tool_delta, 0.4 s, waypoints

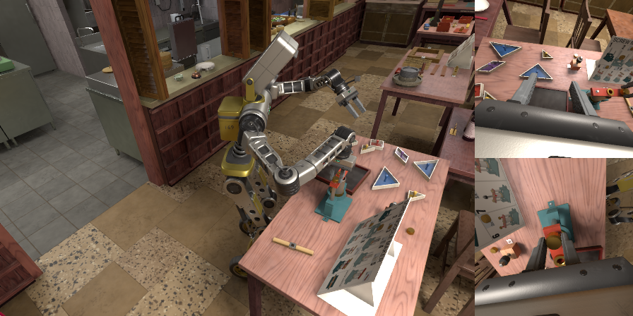R 366 786 877, 0 100 0, -78 0 62, 27. L 529 640 1160, 54 64 -55, -71 -1 -70, 60. Base. Camera 1009, -4 60 80, 100 6 0

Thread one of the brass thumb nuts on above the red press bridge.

R501500500499501499515 L500500499501500500500 B500500500
